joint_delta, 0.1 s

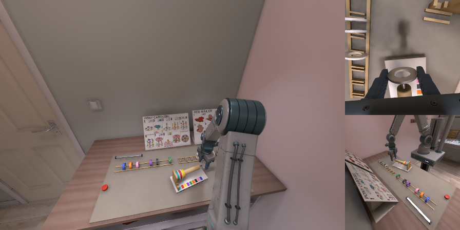R joints 26 25 6 121 -5 35 -119, 455 -151 92, -1 0 -100, -98 -22 1, 51. Torso joints 542. Base. Camera 13 134 739, 85 -16 -50, -18 -98 0

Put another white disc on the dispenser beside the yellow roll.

R481496501517498486523497 B500500500
